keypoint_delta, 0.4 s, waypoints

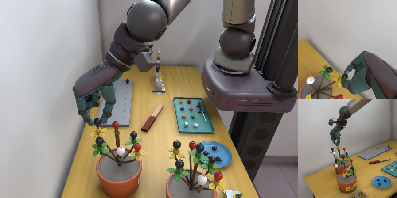R -107 319 401, 0 100 -1, -97 0 -26, 5, tips 15 32 124, 16 59 125, 7 45 62, -10 42 56, -22 42 51. Camera 522, 2 54 84, 100 -3 0

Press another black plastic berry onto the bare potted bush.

R501500502495500499504500501t501514495i502487495m500500500r500500500l501499500
